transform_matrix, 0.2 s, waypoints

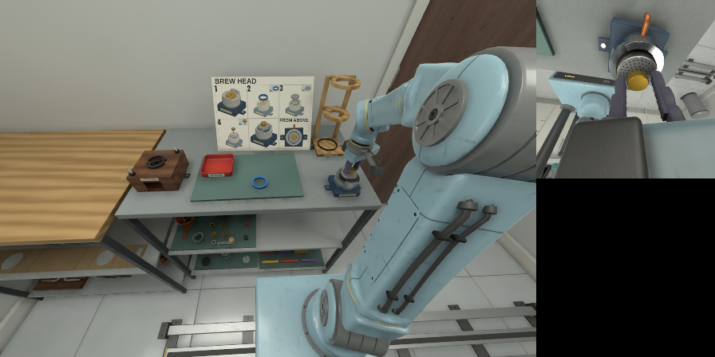R 434 -102 100, 1 0 -100, 40 -92 0, 32. Base. Camera 19 181 516, 68 -3 -73, -4 -100 0
matrix: 0.915 0.402 0.007 0.434 0.402 -0.915 0.005 -0.102 0.008 -0.002 -1.000 0.100; gripper: 0.032
base: 0.000 0.000 0.000

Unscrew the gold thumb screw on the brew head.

matrix: 1.000 -0.012 -0.001 0.441 -0.012 -1.000 0.004 -0.101 -0.001 -0.004 -1.000 0.099
